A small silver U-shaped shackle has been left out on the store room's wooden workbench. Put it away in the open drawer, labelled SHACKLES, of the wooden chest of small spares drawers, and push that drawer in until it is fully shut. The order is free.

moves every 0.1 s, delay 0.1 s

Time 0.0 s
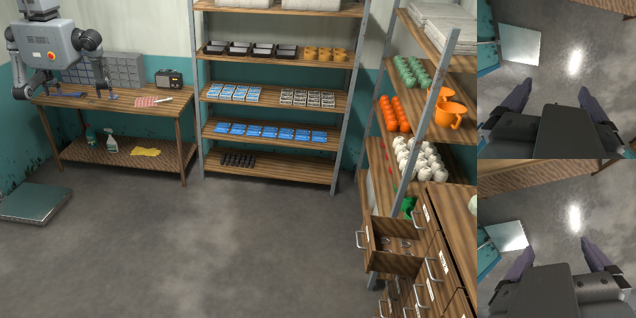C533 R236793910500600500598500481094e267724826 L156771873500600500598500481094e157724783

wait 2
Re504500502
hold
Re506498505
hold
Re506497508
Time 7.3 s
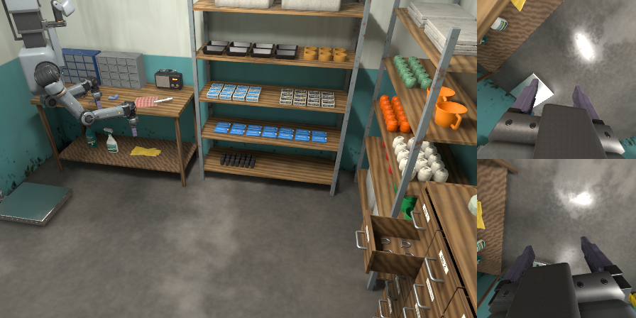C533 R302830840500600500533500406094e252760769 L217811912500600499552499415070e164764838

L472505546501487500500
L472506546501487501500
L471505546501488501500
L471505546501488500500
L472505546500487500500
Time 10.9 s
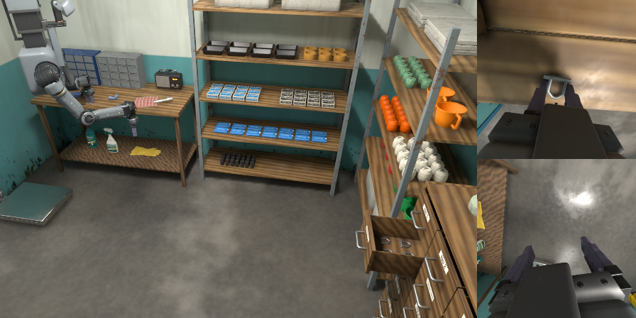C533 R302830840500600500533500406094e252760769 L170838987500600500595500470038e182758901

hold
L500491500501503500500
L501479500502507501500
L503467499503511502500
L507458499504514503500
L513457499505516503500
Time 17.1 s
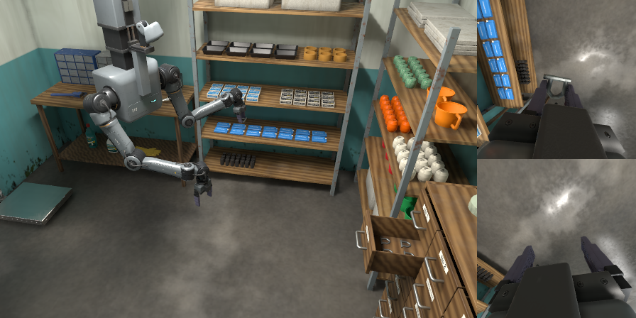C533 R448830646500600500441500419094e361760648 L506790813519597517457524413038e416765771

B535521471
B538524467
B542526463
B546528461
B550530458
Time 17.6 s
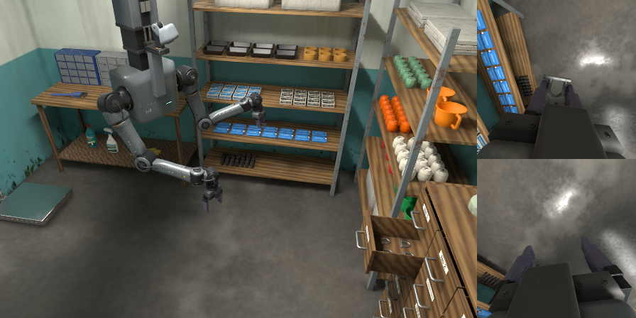C533 R463830632500600500432500427094e377760644 L540790791521597515447524419038e446765761

B553531455
B555533453
B557534452
B559535450
B561536449
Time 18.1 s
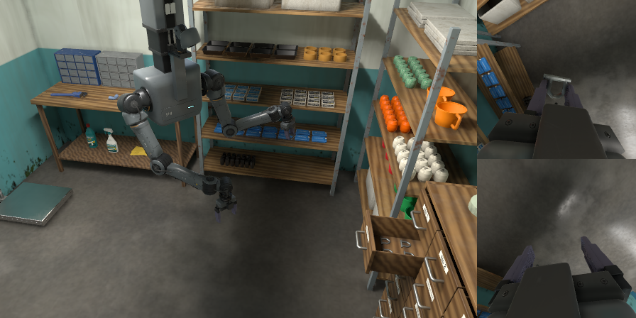C533 R482830609500600500420500440094e399760637 L586790752523597511434524429038e487765739

B562536448
B562536448
B561536448
B560536449
B560535449
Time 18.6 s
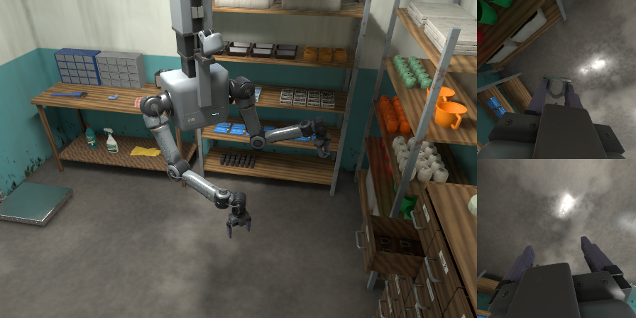C533 R498830579500600500410500457094e422760623 L629790698525597506421524444038e530765706

B558534450
B556533452
B554532454
B551531457
B548529459
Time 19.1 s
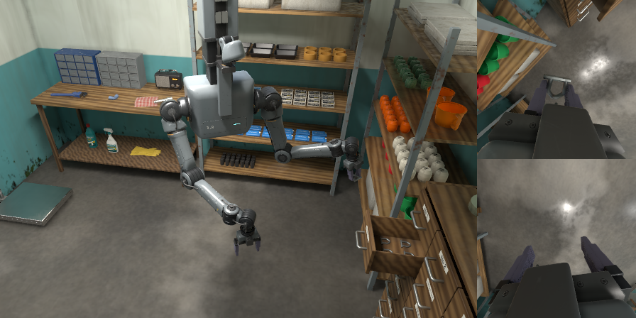C533 R507830549500600500403500475094e441760606 L658790641526597501412524460038e562765667

B545527462
B541525465
B536523469
B532520473
B528517477
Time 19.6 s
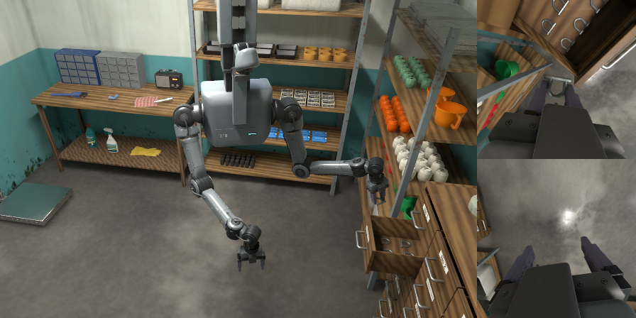C533 R510830527500600500401500488094e453760591 L672790598526597498407524472038e582765634

B523514480
B517511484
B512508489
B508505494
hold
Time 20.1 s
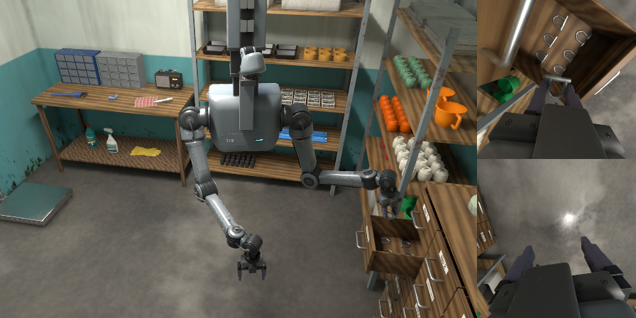C533 R510830514500600500400500496094e458760583 L677790572525597496405524479038e589765617

hold
hold
hold
hold
L500504493
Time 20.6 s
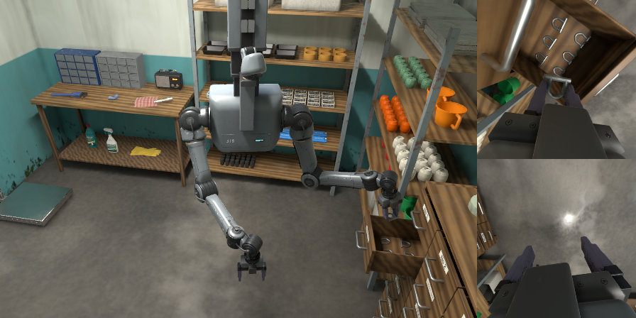C533 R510830513500600500400500497094e458760582 L678790570525597496405524480038e590765616

L499510486500501500500
L498517476500502499500
L499522469500502498500
L501528469500502499500
L505533473499502499500
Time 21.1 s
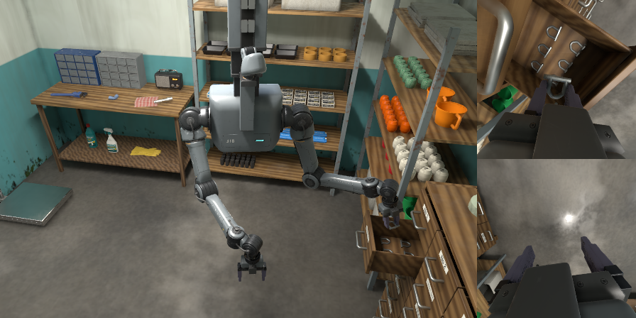C533 R510830513500600500400500497094e458760582 L677796562526596496405525482038e591765614

L510536482
L514537492
L516538496
L516538497
L515537497
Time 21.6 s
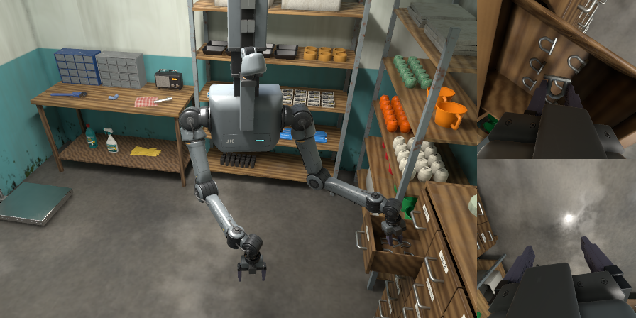C533 R510830513500600500400500497094e458760582 L683818551527596495405526483038e596763609

L515536498500500500500
L512529498
L509521498
L506516499
L504512500500500500511
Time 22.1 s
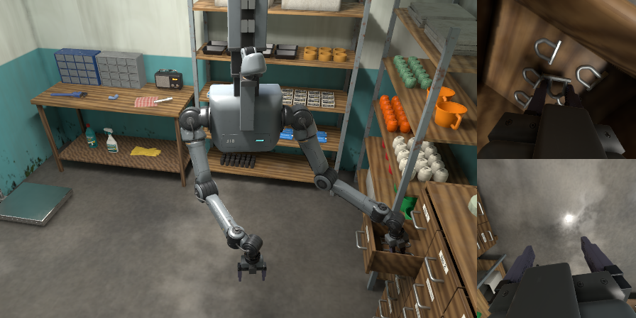C533 R510830512500600500400500497094e458760582 L690835550527596495405526483038e604758602

L502507499
L500503500
L499501500
hold
hold
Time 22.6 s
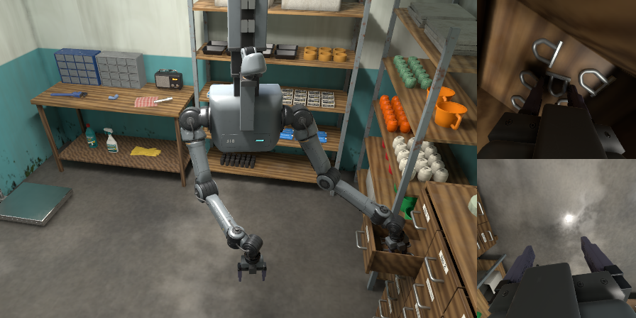C533 R510830513500600500400500497094e458760582 L691839550527596495405526483049e605757601

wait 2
L496492501
L492482502500501500500
L488469504
L484459504
L482454503
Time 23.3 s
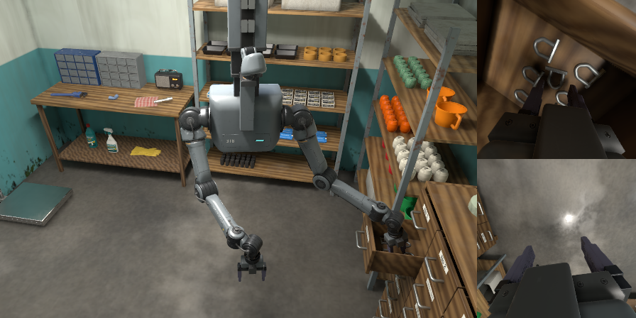C533 R510830512500600500400500497094e458760582 L688831550527596494405526484049e601760605

L480452503
L479452504
L477455505
L469463507
L460473510500500499500
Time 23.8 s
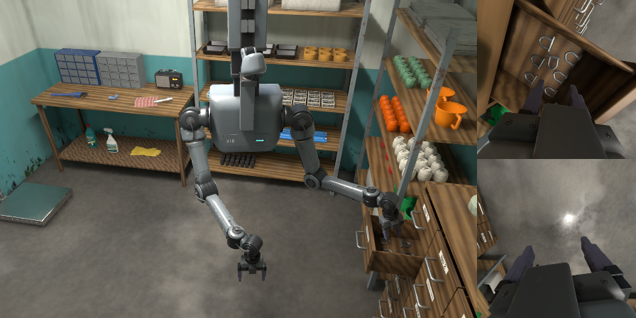C533 R510830512500600500400500497094e459760582 L676805553527596494405526484049e592764613

L453488512
L450499513500499498500
L449505513
L450508514500500498500
L452514512499500498500
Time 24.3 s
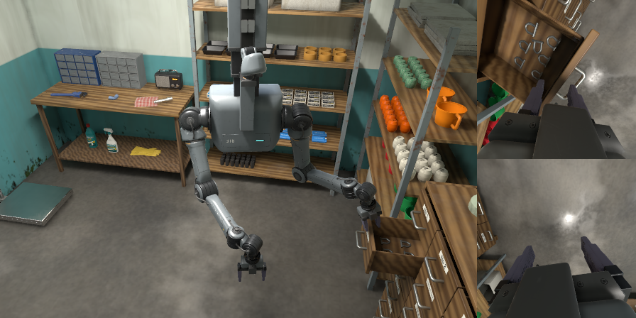C533 R510830513500600500400500497094e459760582 L651798560531595494406529484049e579767632

L456522511499500498500
L464533509
L474543507
L484549504
L493549501e498501498
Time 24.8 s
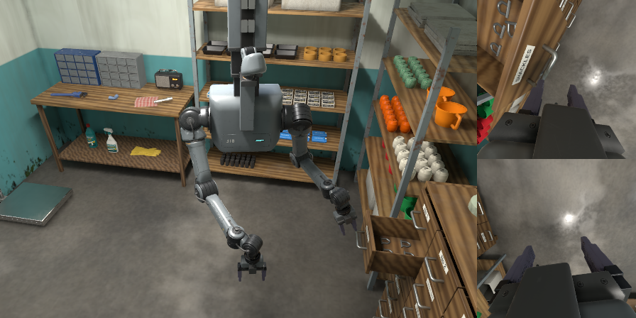C533 R510830513500600500400500497094e459760582 L629813566534594494407532483049e580760654

L506540498e492506488
L518528496
L530514494
L539504493
L546500491
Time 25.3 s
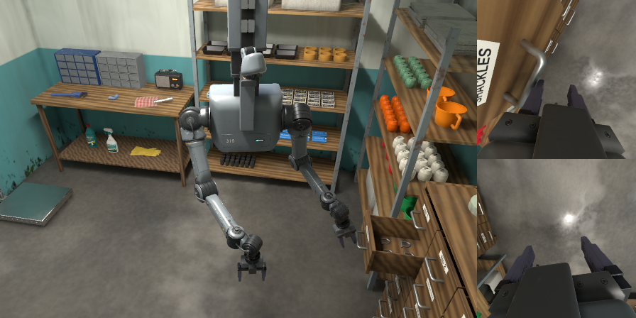C533 R510830513500600500400500497094e458760582 L635832564533594494407532483048e577763648

L550499490
L551498490
L550497491
L549497491
L549497491
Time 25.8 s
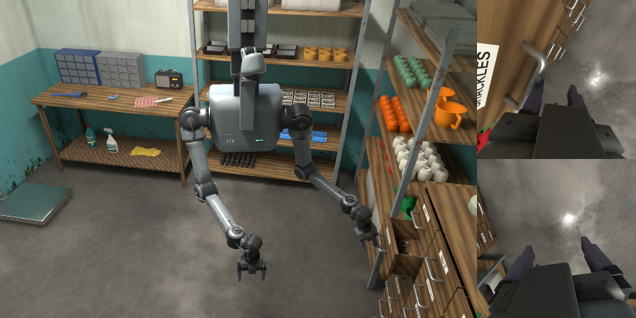C533 R510830513500600500400500497094e458760582 L660833559532594493406531484048e584766630

L543497492
L535497493
L527497495
L522497496
L520497496
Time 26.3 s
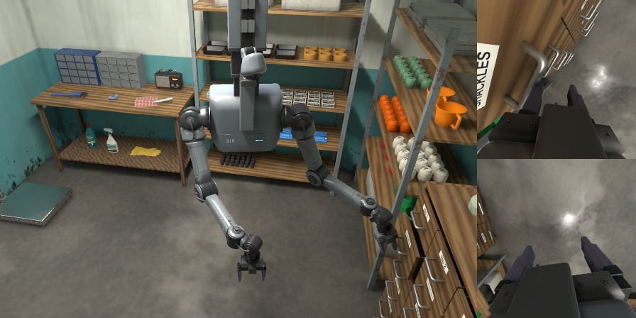C533 R510830513500600500400500497094e458760582 L681833555532594494406531484048e598763618

L518497496
L509500498
hold
L502501500
hold
